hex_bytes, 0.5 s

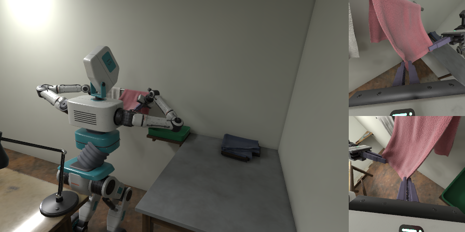R -282 528 1635, -61 65 46, 79 53 31, 3. L -473 530 1700, 82 56 13, 46 -51 -73, 12. Base. Camera 751, 2 32 95, 100 -6 0

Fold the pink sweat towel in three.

8E05D85BD88C6669CBFFF94FA305EF7B164361BF3C800800800
